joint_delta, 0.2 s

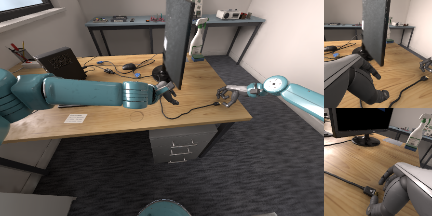R joints 67 69 -56 84 104 -47 1, 600 -365 17, -7 46 -88, 99 15 0, 20, tips 17 23 107, 17 71 108, 6 43 74. L joints 108 20 -100 110 36 -52 129, 555 -100 113, 2 -68 -73, -100 -3 0, 20, tips 15 -22 124, 16 -71 126, 6 -43 74. Torso joints 144. Base. Camera 222 -8 441, 65 -7 -76, -10 -99 0

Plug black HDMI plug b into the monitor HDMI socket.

R488491495506490516502500t500500500i500500500m500500499 L500500500500500500500501t500500500i500499500m500500500 B500500500
